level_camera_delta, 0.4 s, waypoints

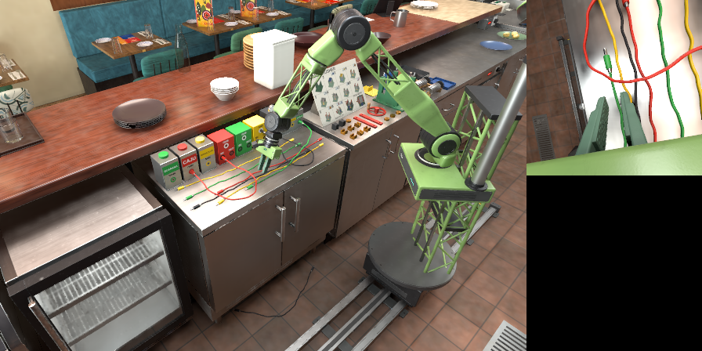R -16 986 1293, -29 92 -26, -66 0 75, 21. Base. Camera 1913, -1 61 79, 100 1 0

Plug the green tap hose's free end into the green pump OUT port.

R498555497500500500500 B500500500
